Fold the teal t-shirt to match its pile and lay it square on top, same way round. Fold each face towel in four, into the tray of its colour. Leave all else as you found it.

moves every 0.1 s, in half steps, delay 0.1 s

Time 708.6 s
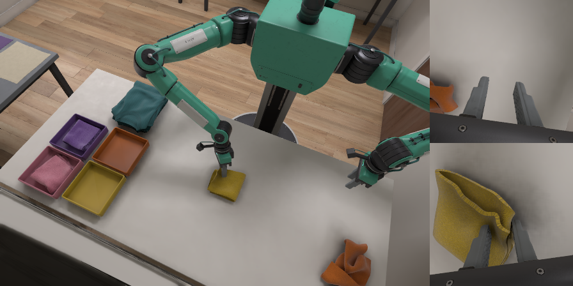C560 R518758362509591459479542588028e445662428 L630716337488599497547509588033e723664374

hold
R501502502498500499495
hold
R499500504498500499495
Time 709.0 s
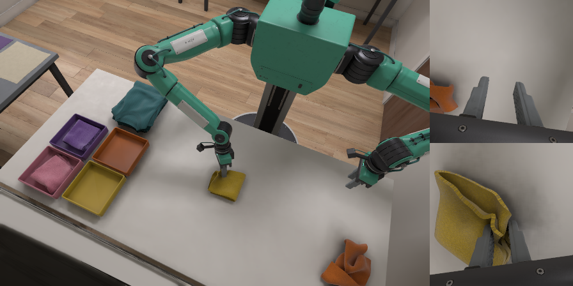C560 R519758361509591459479542588019e445663428 L630716337488599497547509588033e723664374

hold
R499500504501500498497
hold
R499500504502500501495
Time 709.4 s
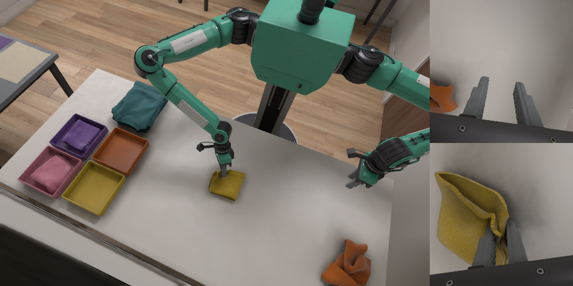C560 R519758361510590458480543588012e445663428 L630716337488599496547509588033e723664374

hold
R499502504500500500497
hold
R498500506502500501497
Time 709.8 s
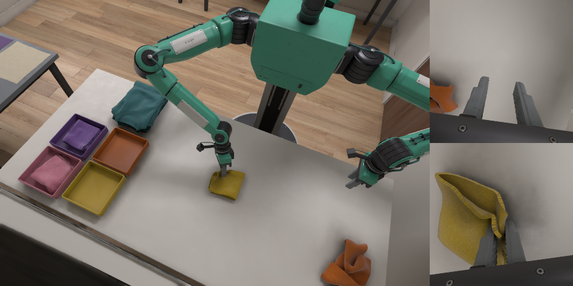C560 R519758361510590458480543588011e445663428 L630716337488599496547509588033e723664374

R499500504502500501504
R499502504
hold
hold
R499492502502500501500
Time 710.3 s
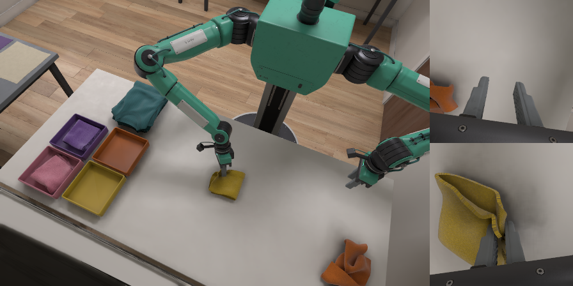C560 R519758361509590458480543588011e445663428 L630716337488599496547509588033e723664374

R499484502504500501500e507478492
R500478500506500502504
R502476501506500502500
R502476501504500501500
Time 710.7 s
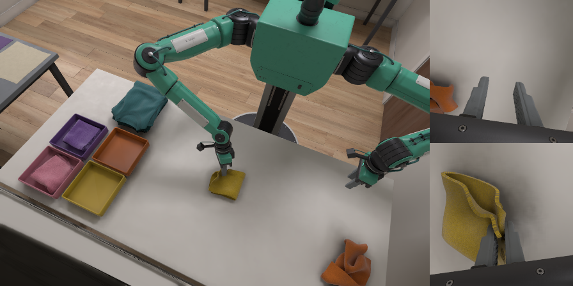C560 R519755361508592462480539590010e446659427 L630716336488599496547509588033e723664374

R500478500504500501500
R499474496506500500500
R500470492510500501500
R505470491512500502500
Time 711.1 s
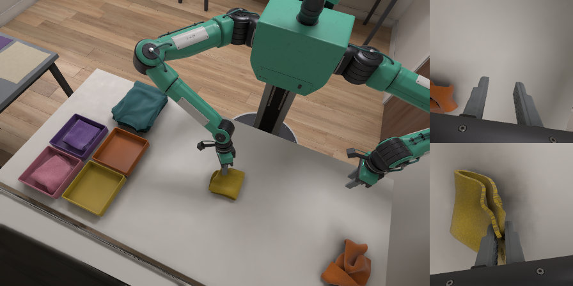C560 R519750360508594466479535592010e447654426 L630716337488599496547509588033e723664374

R505470491510500503500
R502470492510500503500e515472486
R502472494510500503500e517474484
R501482496508500502504
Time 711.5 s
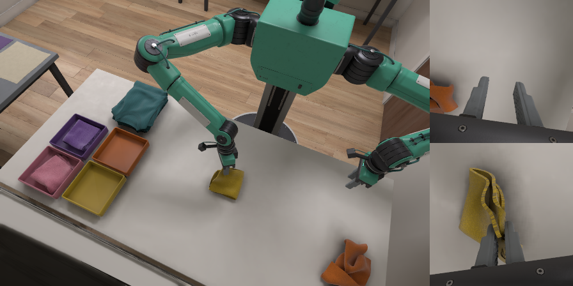C560 R520743357506596474479526594010e451648422 L630716337488599496547509588033e723664374

hold
hold
hold
hold
hold
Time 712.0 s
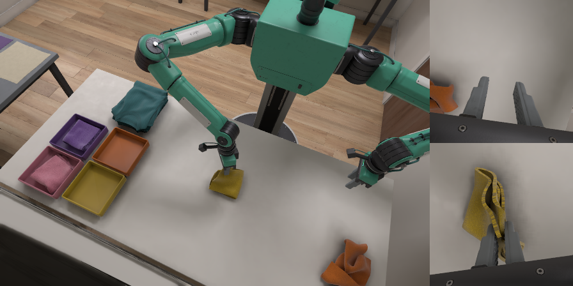C560 R520743357505597475478526594009e451647422 L630716337488599497547509588033e723664374

R498508508494500498500
R496518513488500497500
R493524517485500495500
R493524517485500495500
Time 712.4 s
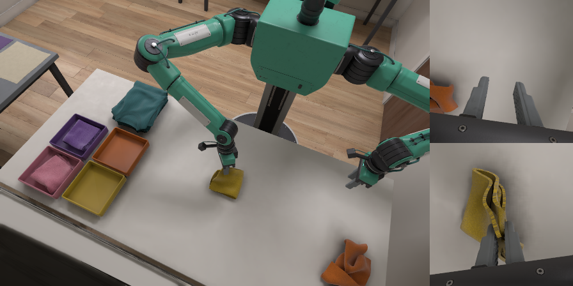C560 R519746359507595469479532592009e449651425 L630716337488599497547509588033e723664374

R495522517486500498500
R497520516486500498500
R497518512487500496500
R497514510488500497500
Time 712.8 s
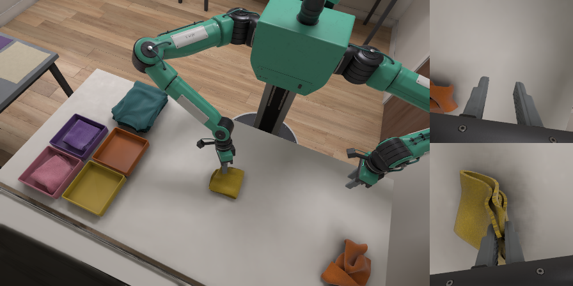C560 R519751362509591460480541589009e445657429 L630716337488599497547509588033e723664374

R497512510490500499500
R497512510490500499500
R498512508490500497500
R498512508490500497515
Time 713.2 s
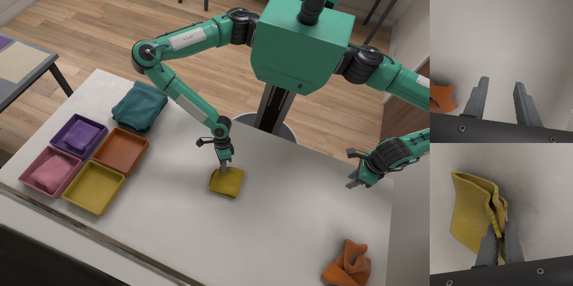C560 R518754363510588454480548586009e443662432 L630716337488599497547509588033e723664374

hold
hold
hold
hold
hold
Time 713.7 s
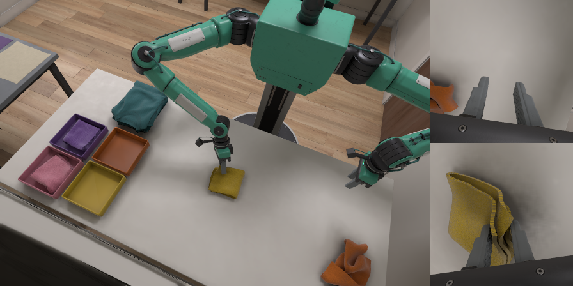C560 R518755363511587451481550585024e442664433 L630716337488599497547509588033e723664374

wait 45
R498500506496500499500
R497500510
R495498515496500499500
R495494517496500499500
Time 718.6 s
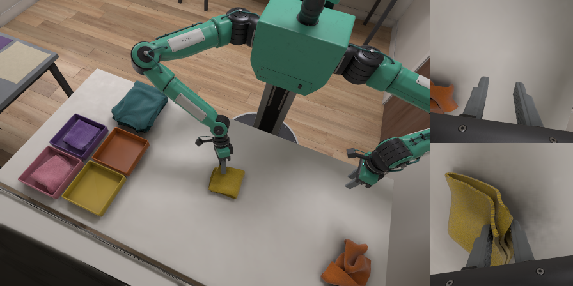C560 R518755364511586450481551584024e440665435 L630716337488599497547509588033e723664374

R496496520496500499500
R496496522496500499500e491498516
R496496522e491500516
R496494522e491500516
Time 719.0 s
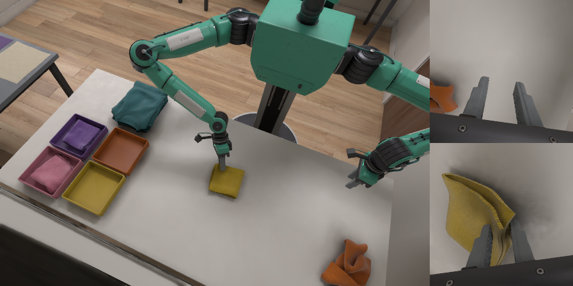C560 R517754369512584448482554582024e438665439 L630716337488599496547509588033e723664374

R495492525e491492516
R492482527504500501500e492482514
R493480529506500502500e494480515
R494482527508498502505e498476508
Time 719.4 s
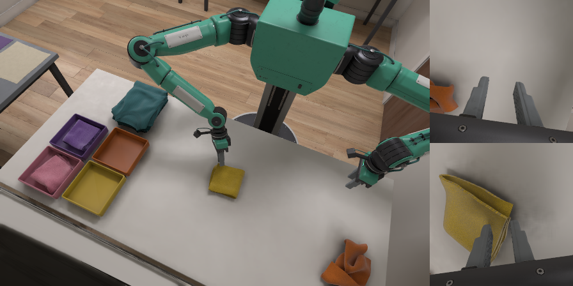C560 R516752373512585449481552583024e437663443 L630716337488599497547509588033e723664374

R501478511511488505500
R509474490514478508505
R515472479518474510500e525448459
R515470477519474508505e525462464
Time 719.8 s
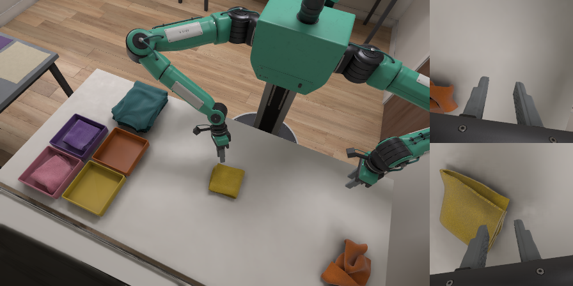C560 R516747374513590458470544585034e439653438 L630716337488599496547509588033e723664374

R514470481519474508500e525462466
R513470483516474509506e527456464
R514470481516474509500e532458462
R514470481516474509505e534464462
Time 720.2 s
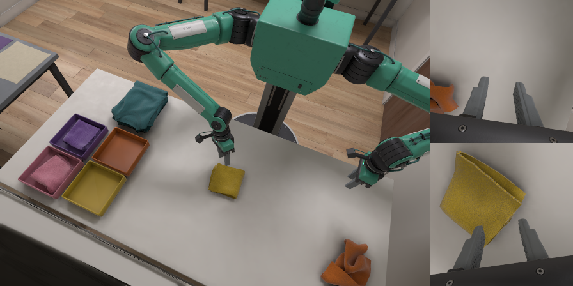C560 R519742370514595472452531582045e445645431 L630716337488599496547509588033e723664374

R512470481519474508500
R512472481517474507500
R518486476514472510500
R521498471511470512500
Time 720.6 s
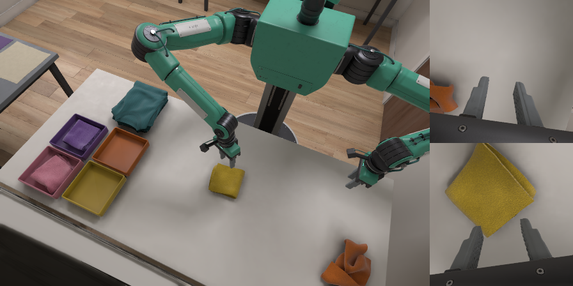C560 R522736365512598487435518574050e452640423 L630716337488599496547509588033e723664374

R524504468511470514500
R522506467509472513503
R522506467509472513500
R522506467509470511500e552506451
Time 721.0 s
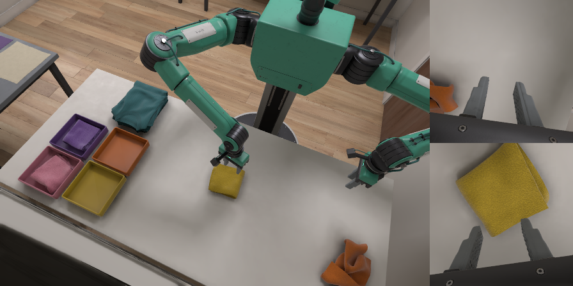C560 R528737356503600497418504557053e462641412 L630716336488599497547509588033e723664374

R522504467509470511500
R519504470507474512500
R511502483504484507500
R504500495501494502500
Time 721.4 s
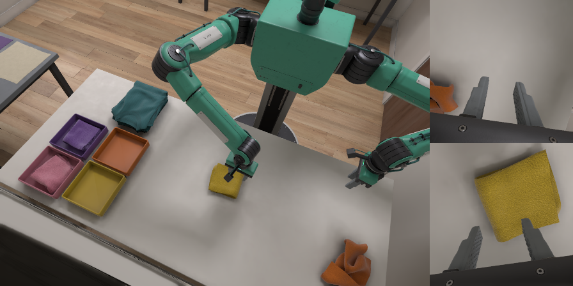C560 R532739350496600502409495542053e471642404 L630716336488599497547509588033e723664374

hold
hold
R503516503502496509497
R508534502506492516500
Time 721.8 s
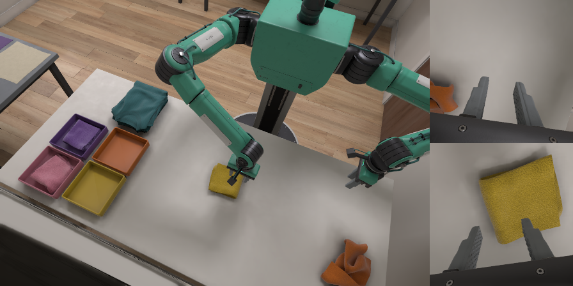C560 R532739350495600503409494540053e473643403 L630716337488599496548509588033e723664374

R512544502507490519496
R510542501507490519500
R506532502504494514500
R501522504
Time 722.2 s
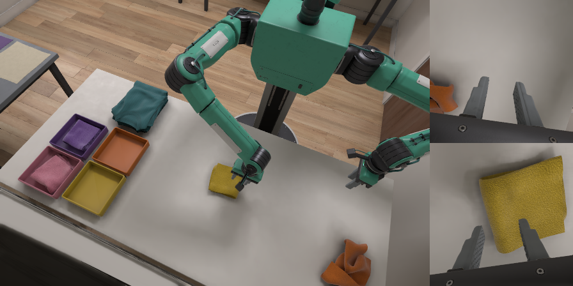C560 R534749350481598507408479533046e482647397 L630716336488599497547509588033e723664374

R497518503
R499518504
R499510502
hold
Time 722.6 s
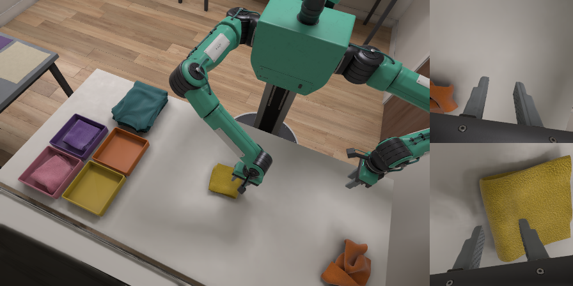C560 R534752350480598507408479533046e483649396 L630716337488599496548509588033e723664374

hold
hold
R499504502
R499512502
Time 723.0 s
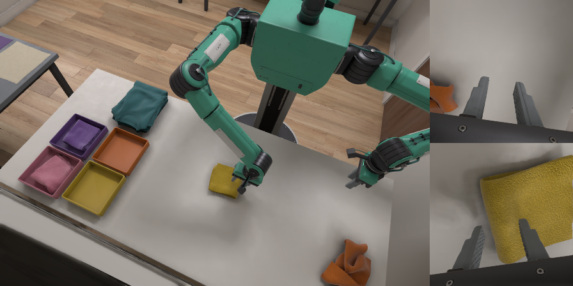C560 R534753350480598507408479533046e483649396 L630716337488599496547509588033e723664374

R499516502
R499514502
R499512502
R499512502
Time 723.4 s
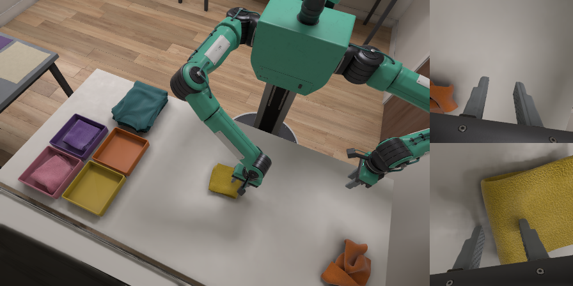C560 R534756350480598507408479533046e484652395 L630716337488599497547509588033e723664374

R499514504
R499514504
hold
hold
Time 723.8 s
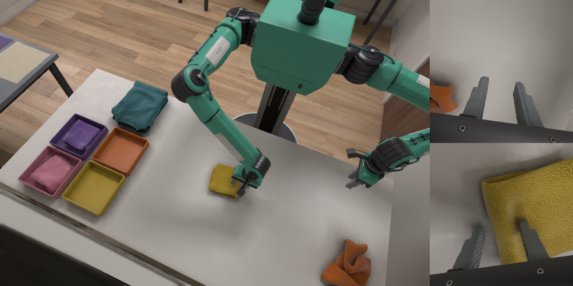C560 R534759350480598507408479533046e484654395 L630716337488599497547509588033e723664374

hold
R498502501
hold
R497502503
R494500505498500499494
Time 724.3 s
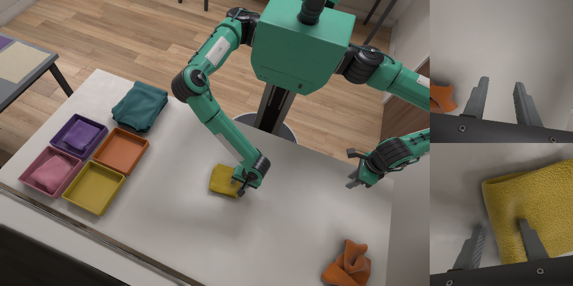C560 R534759350480598507408479533046e484654395 L630716337488599496547509588033e723664374

R492500506
R492498506501500498495
R490498505501500496494
R493498504499500496495e493498504
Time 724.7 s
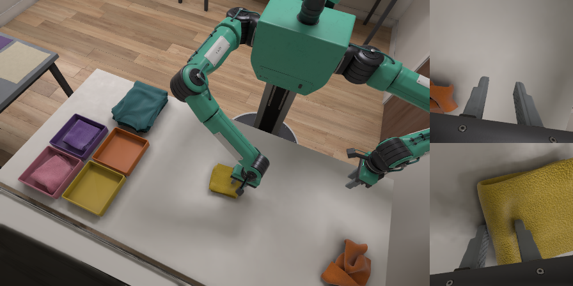C560 R533758350481598507408480533034e482653396 L630716337488599497547509588033e723664374

R493500504498500493500
R493498504497500491495
R490498505497500491500
R492500506497500491495
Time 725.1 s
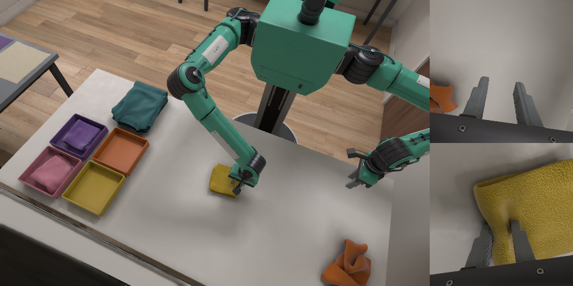C560 R531758351485599506407484533026e478652398 L630716337488599497547509588033e723664374

R493500504496500493500
R495500503497500495495
hold
hold
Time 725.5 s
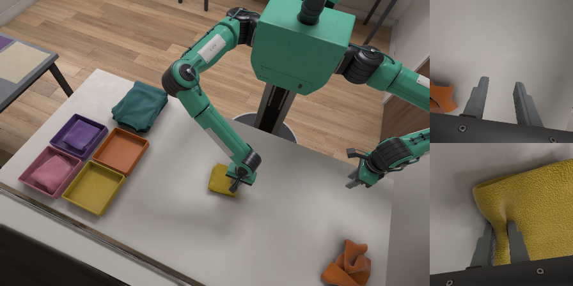C560 R531758351490599504406489533017e476653400 L630716337488599496547509588033e723664374

R497502503500500500495
hold
R497504503500500500495
hold
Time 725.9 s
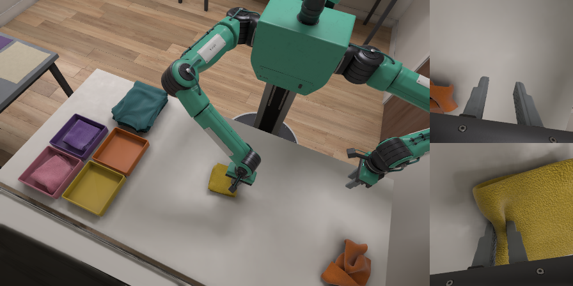C560 R531757351490599504406489533013e475652400 L630716337488599496547509588033e723664374

hold
hold
R499504502500500500496
R499504502500500500504
hold
R497504503
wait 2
R501498502500500500504
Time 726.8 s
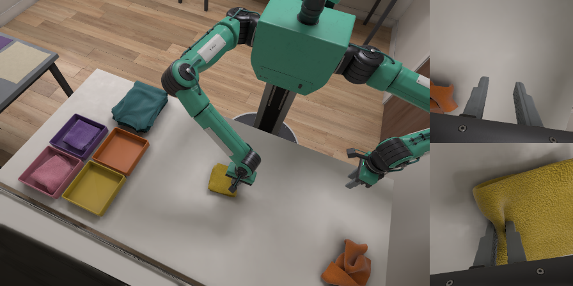C560 R531757351490599504406489533013e476652400 L630716337488599496547509588033e722664374

R504490501
R506486500499500502500
R508482500501500502500
R508480500501502502500
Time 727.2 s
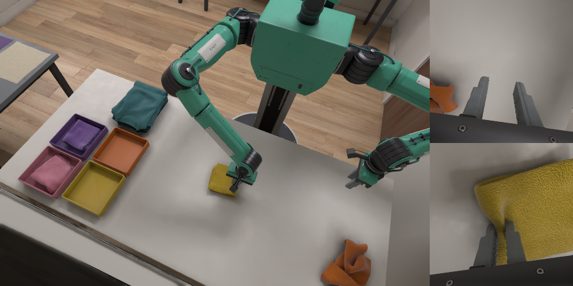C560 R531756351489599504406488533012e477651399 L630716336488599497547509588033e723664374

R506478500501502502500
R504476499
R504472499
R502470499
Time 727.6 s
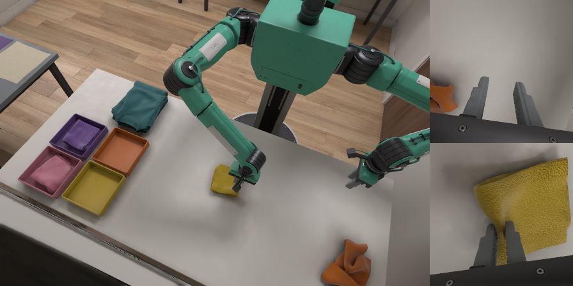C560 R533751350487599505407486534012e478648399 L630716337488599497547509588033e723664374

R502470499
R503470497500502500500
R502470499
R502470499
